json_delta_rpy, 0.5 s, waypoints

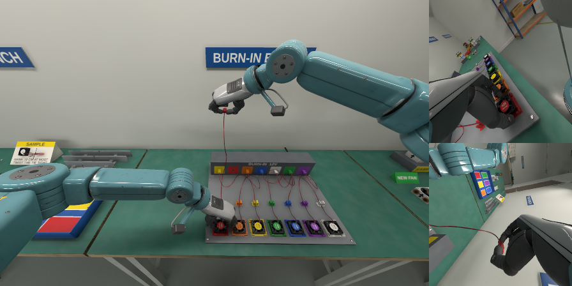R 608 -28 316, 58 6 -81, 1 100 8, 2, tips 18 34 106, 19 56 108, 7 45 63. L 391 -25 18, 0 -4 -100, -2 100 -4, 30, tips 15 -15 124, 16 -76 126, 7 -44 73. Base. Head 0 37. Camera 176 0 516, 80 0 -60, 0 -100 0

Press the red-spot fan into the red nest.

{"right": {"position": {"x": -0.1, "y": -0.1, "z": 0.1}, "rotation": {"roll": 0.1, "pitch": 0.1, "yaw": -0.1}, "grip": 0.00, "thumb": {"thumb_x": 0.3, "thumb_y": 6.5, "thumb_z": -2.5}, "index": {"index_x": 2.2, "index_y": -9.8, "index_z": -6.7}, "middle": {"middle_x": 0.0, "middle_y": 0.1, "middle_z": 0.0}}, "left": {"position": {"x": 1.4, "y": 4.7, "z": 15.1}, "rotation": {"roll": 0.0, "pitch": 0.0, "yaw": -1.0}, "grip": 0.32, "thumb": {"thumb_x": 0.3, "thumb_y": -1.2, "thumb_z": 0.0}, "index": {"index_x": -0.3, "index_y": -2.6, "index_z": 0.2}, "middle": {"middle_x": 0.0, "middle_y": -0.1, "middle_z": 0.7}}, "base": {"forward": 0.0, "left": -0.2, "turn_left": 0.0}}
